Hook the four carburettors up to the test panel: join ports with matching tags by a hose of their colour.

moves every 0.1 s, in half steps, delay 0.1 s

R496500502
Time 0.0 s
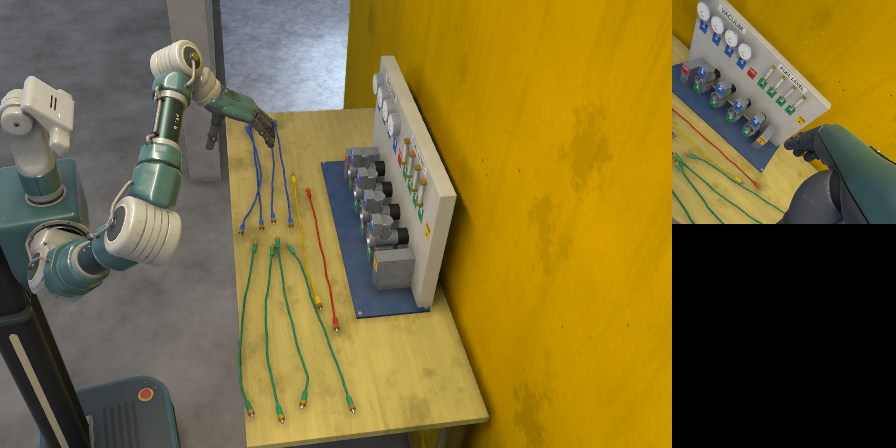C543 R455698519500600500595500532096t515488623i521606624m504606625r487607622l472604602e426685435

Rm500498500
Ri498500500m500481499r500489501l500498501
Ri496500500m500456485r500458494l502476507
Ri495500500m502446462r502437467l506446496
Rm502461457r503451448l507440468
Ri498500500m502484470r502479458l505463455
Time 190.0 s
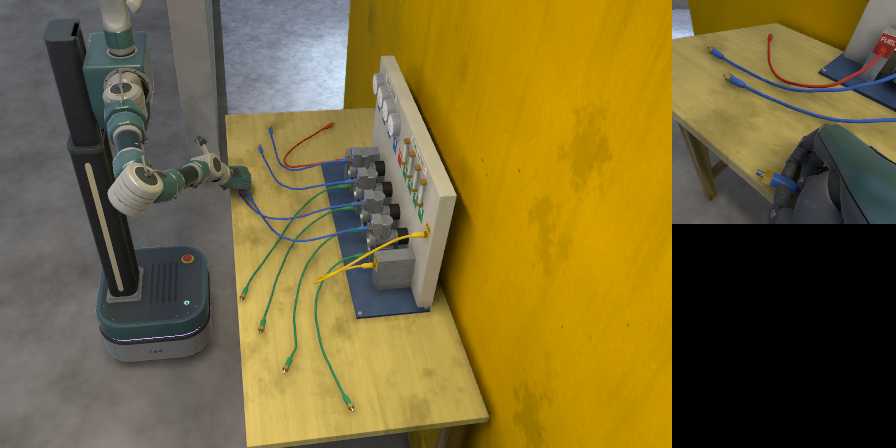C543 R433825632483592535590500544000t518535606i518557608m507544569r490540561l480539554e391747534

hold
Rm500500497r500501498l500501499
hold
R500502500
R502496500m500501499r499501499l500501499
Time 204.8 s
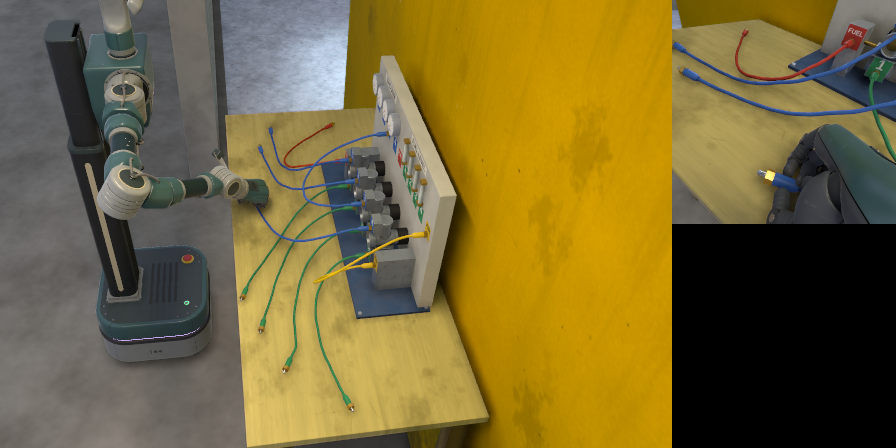C543 R447825618482591536589500545004t518533606i518561607m507543574r490540566l479539559e385747532

Rt500498500i499500500
Rt501506497i501493496m500500499r500500499l500500499
Rt502515492i503486491m500500497r500500497l500500497
Rt502520488i504482488l501500497
Rt502520488i504482488m500500497r500500497
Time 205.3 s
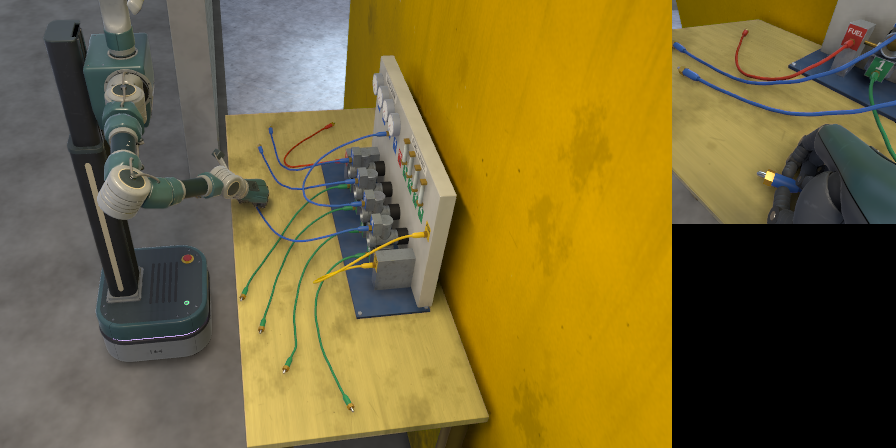C543 R447825618482591536589500545000t518535605i519557606m507543573r490540565l479539558e385747532

Rm500500497r500500497l501501498
Rm500500497l501501498
Rm500500497r500500497l500500498
Ri504481488m500500497l500500498
Rm500500497r500501497l500500498
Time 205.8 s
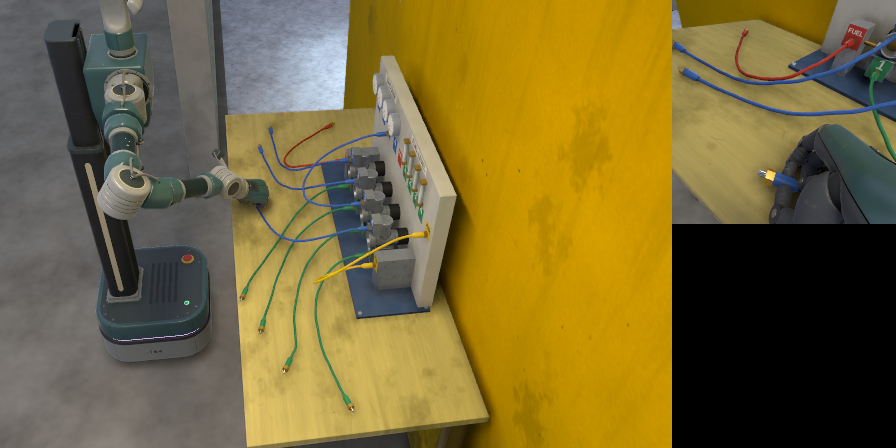C543 R447825618482591536589500545000t518536605i519557606m507543568r490540560l479540554e385747532

hold
Rm500501498l500501499
Rm500501498r499501499l500501499
hold
R498492502
R498484502m500501499r500501499l500501499
R498470502
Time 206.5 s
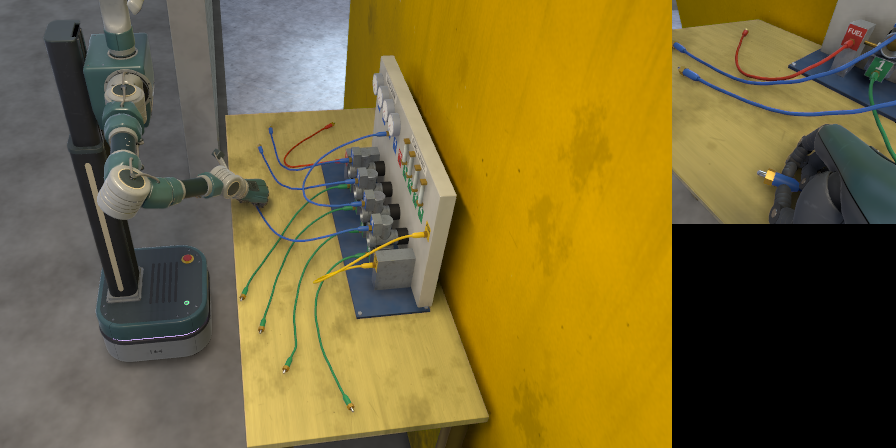C543 R447825618482591536589500545000t518536605i519557607m507544563r490542557l479541552e384747532

R498456502500502500500
R506444502500508500500
R516436500500514500500
R528434497498524500500
R538432495498534500500
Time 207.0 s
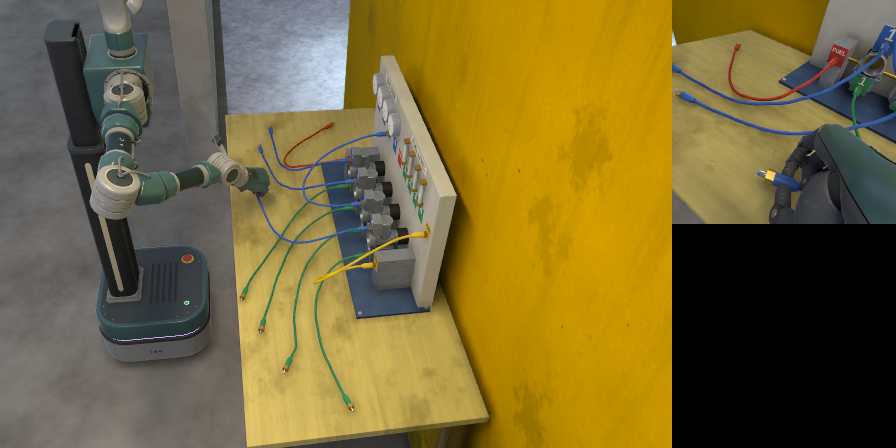C543 R449812617484591537592500540000t518536605i519557607m507545563r490542556l478542551e380747531

R548432493498540500500
R552430493500544502500
R554430493500546502500
R556430493498546500500
R556430493498546500500
